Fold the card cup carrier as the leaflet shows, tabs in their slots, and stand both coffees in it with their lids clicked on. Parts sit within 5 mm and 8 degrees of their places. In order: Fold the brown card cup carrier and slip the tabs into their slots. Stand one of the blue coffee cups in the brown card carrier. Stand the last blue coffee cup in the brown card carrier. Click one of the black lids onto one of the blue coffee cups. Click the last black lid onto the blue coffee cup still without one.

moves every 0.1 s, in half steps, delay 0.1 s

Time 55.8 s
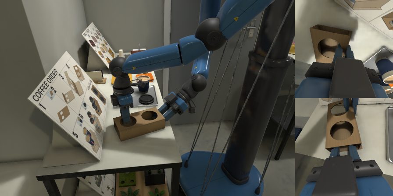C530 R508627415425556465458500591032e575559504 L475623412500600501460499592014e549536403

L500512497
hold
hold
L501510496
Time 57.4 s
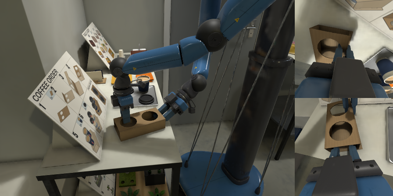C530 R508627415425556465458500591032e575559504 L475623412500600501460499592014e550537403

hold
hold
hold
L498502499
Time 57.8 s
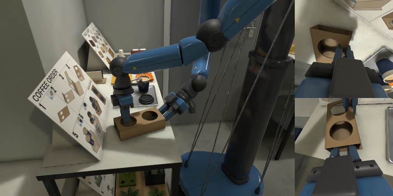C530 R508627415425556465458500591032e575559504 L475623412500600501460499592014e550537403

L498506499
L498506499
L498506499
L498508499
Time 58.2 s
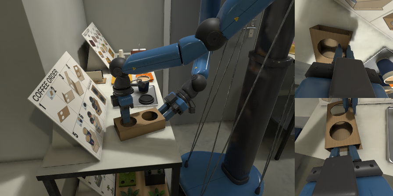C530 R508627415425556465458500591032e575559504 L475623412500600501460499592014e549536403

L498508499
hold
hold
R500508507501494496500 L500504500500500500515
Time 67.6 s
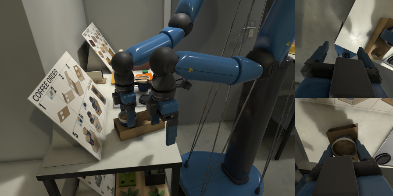C530 R479616403500600500460500592079e534539458 L510602367500600500460500592094e586556390

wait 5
R502500501
hold
hold
R500500500
hold
hold
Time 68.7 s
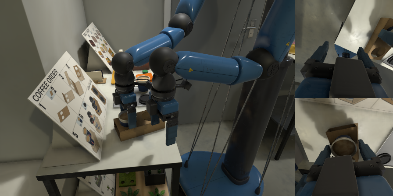C530 R479616403500600500460500592090e534539458 L510602367500600500460500592094e586556390

R500484500
R502466501
R503448510
R504438521
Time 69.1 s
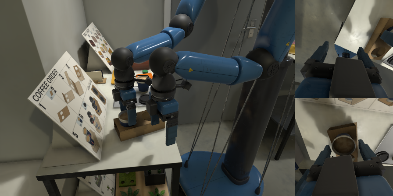C530 R480611403500600500460500592090e535540459 L510602367500600500460500592094e586556390

R508450546
R509472572
R512490590
R514498601
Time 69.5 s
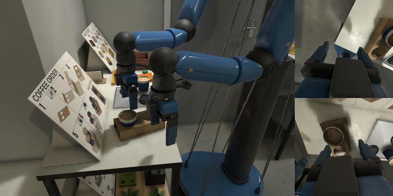C530 R482601418500600500460500592090e542548471 L510602367500600500460500592094e586556390

R514502604
R516502602
R516502602
R514502604
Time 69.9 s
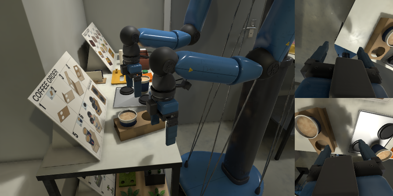C530 R484602438500600499460501592090e549553481 L510602367500600500460500592094e586556390

R513502602
R514502601
R516502602
R516502602
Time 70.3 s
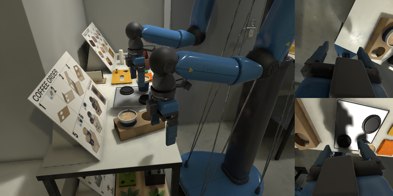C530 R487602460500600499460501592090e558557491 L510602367500600500460500592094e586556390

R514500598
R513500590
R509502567
R506502542
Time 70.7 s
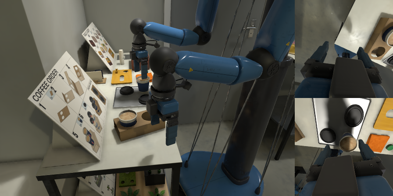C530 R490602481500600499460501592090e567558497 L510602367500600500460500592094e586556390

R503500520
R501500506
hold
hold
R504514498
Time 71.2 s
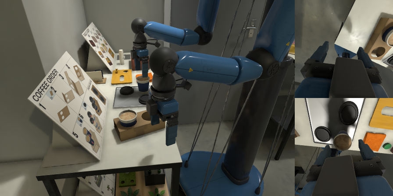C530 R491602485500600500460500592090e568559498 L510602367500600500460500592094e586556390

R510528497
R510542497
R507548498
R504542498
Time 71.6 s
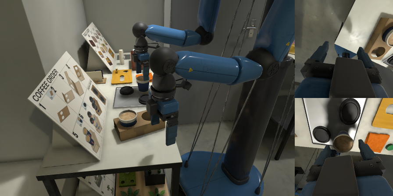C530 R492608484500600500460500592090e570559498 L510602367500600500460500592094e586556390

R500528500
R500514500
hold
hold
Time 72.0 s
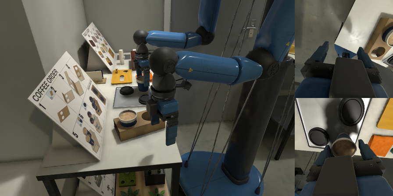C530 R493615484500600500460500592090e571559498 L510602367500600500460500592094e586556390

R500498500500502500478
hold
hold
hold
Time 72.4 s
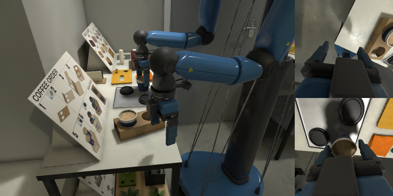C530 R493615484500600500461500592090e571559498 L510602367500600500460500592094e586556390

hold
hold
hold
hold
R501490498500500500494
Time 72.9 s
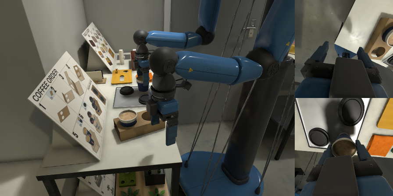C530 R493615484500600500461500592072e571559498 L510602367500600500460500592094e586556390

R500478493
R501470478
R505464461
R507466435
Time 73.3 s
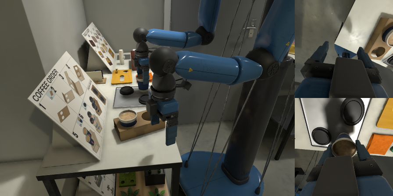C530 R493611482500600500461500592072e571559498 L510602367500600500460500592094e586556390

R508472416
R511478406
R510482400
R510486400
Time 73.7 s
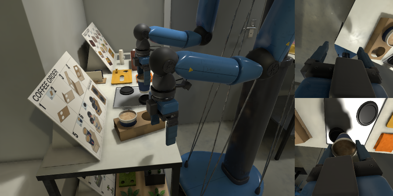C530 R495605464500600501461499592072e567558496 L510602367500600500460500592094e586556390

R509486399
R510488397
R512490398
R510492400
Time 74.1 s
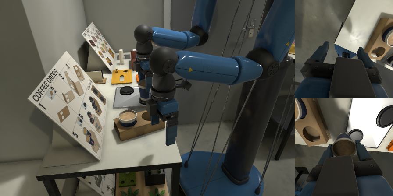C530 R497602442500600501461499592072e560557488 L510602367500600500460500592094e586556390

R509494399
R509498409
R508498423
R505498446
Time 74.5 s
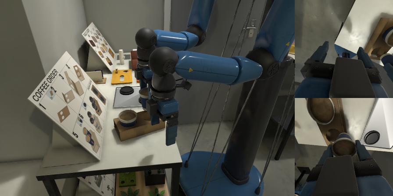C530 R499601420500600501461499592072e554554477 L510602367500600500460500592094e586556390

R503496467
R501498486
R502498497
hold
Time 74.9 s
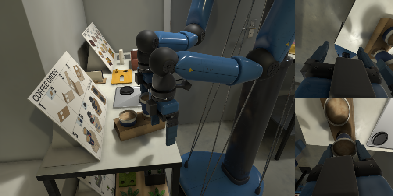C530 R500601412500600500461500592072e551552472 L510602367500600500460500592094e586556390

hold
R502512501500498500500
R502524501
R502538501
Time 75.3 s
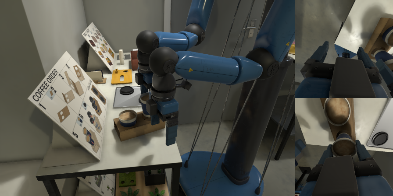C530 R500602412500600500461500592072e551552472 L510602367500600500460500592094e586556390

R500548503
R500546503
R500536500
R501524498
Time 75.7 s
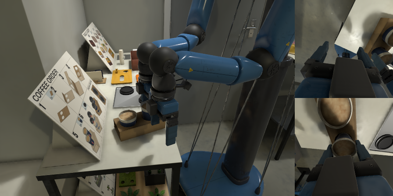C530 R500612412500600500461500592072e552552473 L510602367500600500460500592094e586556390

R501512498500500503518
R500504500
R502502501500500500500
hold
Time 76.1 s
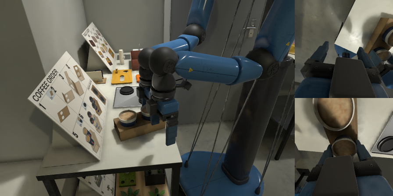C530 R500615412499600500461499592072e552552473 L510602367500600500460500592094e586556390

hold
hold
hold
hold
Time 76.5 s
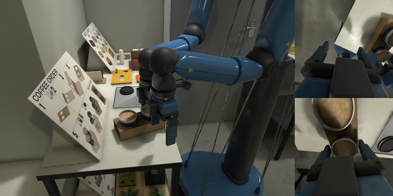C530 R500616412499600500461499592090e552552473 L510602367500600500460500592094e586556390

R500484500
R499466502
R497450508
R492442517
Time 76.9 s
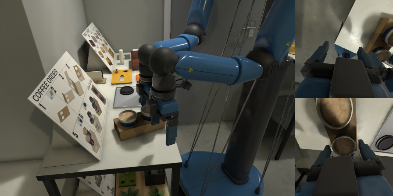C530 R500609413499600500461500592090e552553473 L510602367500600500460500592094e586556390

R483458540
R472482564
R466502582
R461512588
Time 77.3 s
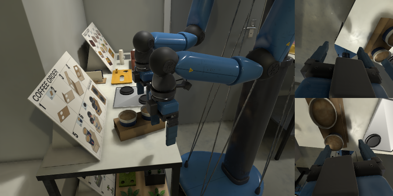C530 R495603423499600500461500592090e553554477 L510602367500600500460500592094e586556390

R458518591
R459518591
R461516591
R460516590
